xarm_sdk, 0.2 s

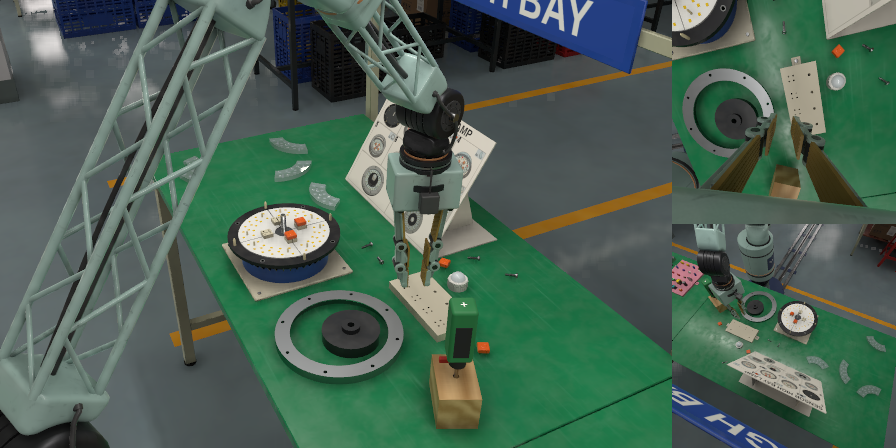R 294 -685 124, 1 1 -100, -33 -94 -1, 30. Camera -592 -102 913, 76 -36 -54, -43 -90 -1
arm.set_servo_cartesian([293.8, -685.0, 124.0, -179.2, -0.5, -19.4])
arm.set_gripper_position(145)

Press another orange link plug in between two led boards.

arm.set_servo_cartesian([240.8, -715.0, 116.0, -180.2, 0.0, -23.4])
